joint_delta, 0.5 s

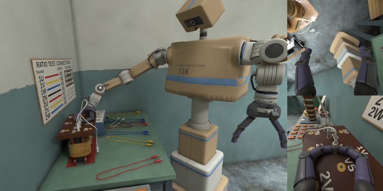R joints 38 50 -37 43 -39 38 117, 555 -429 190, 75 57 -34, 62 -78 6, 6, tips 0 -13 130, 0 10 130. L joints 120 56 -128 141 -69 0 -72, 250 332 236, 0 0 -100, 47 -88 0, 126, tips 0 75 146, 0 -74 147. Torso joints 585. Base. Camera 880 400 531, -69 -69 -23, -70 71 -3

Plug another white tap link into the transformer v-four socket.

R496501507505496496498494t500517488i500475482 L501500500501500501501500 B500500500
